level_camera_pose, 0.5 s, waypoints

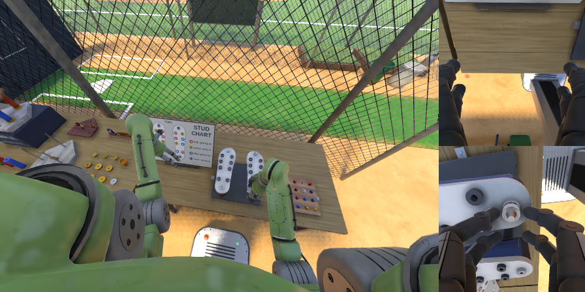R 165 725 228, -13 99 4, -27 0 -96, 28, tips 18 -22 147, 18 22 147, -18 22 147, -18 -21 146. L -281 633 349, 0 100 0, 98 0 -18, 126, tips 18 74 147, 18 -74 147, -18 -74 147, -18 74 147. Base. Camera 918, 0 82 57, 100 0 0
R541681307487599504473500404028t500500500i500500500m500500500r500500500 L430658337500600500598500482126t500500500i500500500m500500500r500500500 B500500500

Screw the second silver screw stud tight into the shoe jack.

R543681303492599489579500439025t500503500i500497500m500497500r500502501
